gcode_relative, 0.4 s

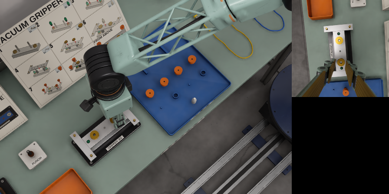R 928 -418 112, 1 2 -100, -23 -97 -2, 37. Base. Camera 1113 -64 1301, -24 -27 -93, -75 66 0

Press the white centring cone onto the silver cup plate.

G91 G1 X-55.4 Y25.3 Z12.0 A16.5 B-11.6 C5.7 S36.6
M100 (base) 0.0 0.0 -0.1
